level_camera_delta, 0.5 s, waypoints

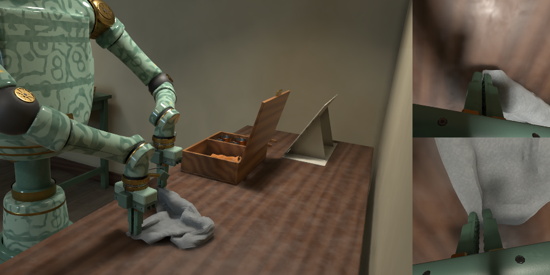R -154 499 828, 0 100 -1, 81 -1 -59, 8. L -109 450 1022, 0 100 -1, 90 0 -44, 2. Base. Camera 516, 2 28 96, 100 -7 0

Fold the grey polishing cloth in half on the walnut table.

R500502499500500500497 L500500500500500500499
